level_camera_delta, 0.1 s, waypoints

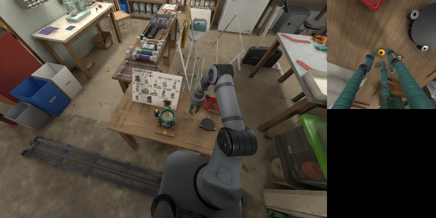R 251 866 541, 0 100 -2, 84 -1 -55, 41. Base. Head 15 57. Camera 914, 0 84 54, 100 0 0

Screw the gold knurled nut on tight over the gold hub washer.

R500503500502501499500 B500500500 E498500
